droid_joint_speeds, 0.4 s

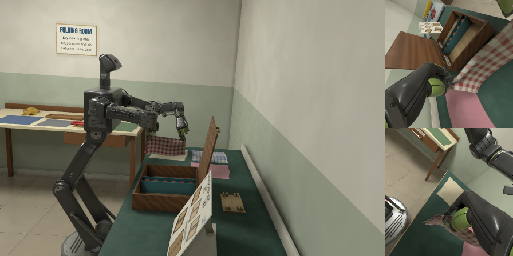R joints 86 26 -91 124 78 -53 10, 303 58 208, 1 0 -100, 0 100 0, 0, tips 15 32 124, 18 46 124, 6 45 63, -10 43 56, -22 42 51. L joints 67 35 -64 98 80 -64 -42, 522 59 211, 34 0 -94, 0 100 0, 0, tips 17 -52 122, 24 -64 125, 6 -59 125, -10 -43 56, -22 -42 50. Torso joints 473. Base. Camera 551 -2042 777, 1 97 -23, 100 0 6

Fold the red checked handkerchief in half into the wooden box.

[0.04, 0.01, 0.05, 0.02, 0.06, -0.03, 0.01, 1.00, 0.000, 0.000, 0.000, 0.000, 0.000, 0.000, 0.000, 0.000, 0.000, 0.000, 0.000, 0.000, 0.000, 0.000, 0.000, 0.02, 0.02, 0.02, 0.05, -0.03, 0.00, 0.02, 1.00, 0.000, 0.000, 0.000, 0.000, 0.000, 0.000, 0.000, 0.000, 0.000, 0.000, 0.000, 0.000, 0.000, 0.000, 0.000, 0.000, 0.000, 0.000, 0.000]
